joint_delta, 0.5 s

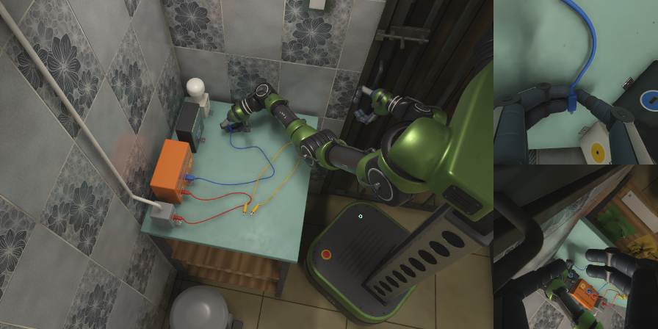R joints -34 -43 143 -64 -43 -95, 376 -140 955, 67 18 -72, -73 32 -60, 24, tips 0 -21 130, 12 20 130, -12 20 130. L joints -17 37 42 -65 -75 -78, 721 179 791, 26 30 -92, 36 85 38, 5, tips 0 6 143, 12 -16 131, -12 -17 132. Torso joints 609. Base. Camera 35 731 2156, 34 -32 -89, -71 -70 -2

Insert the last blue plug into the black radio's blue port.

R499499500499499501501t500500500i500500500m500501501 L525466610579482459498t500500503i500501500m500503500 B500500500
